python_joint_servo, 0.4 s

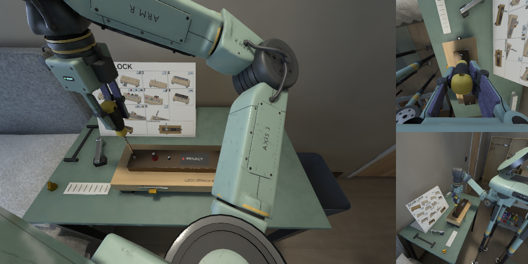R joints 2 112 -56 109 -55 112 21, 408 315 284, 0 0 -100, 98 18 0, 31. Torso joints 606. Base. Head 22 48. Camera 229 30 534, 62 25 -74, 37 -93 0
arm.servo_j([0.029, 1.958, -0.973, 1.907, -0.968, 1.947, 0.362])
arm.gripper.move(0.031)
torso.move(0.606)
base.move(0.000, 0.000, 0.000)
head.move(0.383, 0.839)

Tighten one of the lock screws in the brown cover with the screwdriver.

arm.servo_j([0.019, 1.951, -0.964, 1.904, -0.970, 1.957, -0.554])
arm.gripper.move(0.000)
head.move(0.380, 0.838)
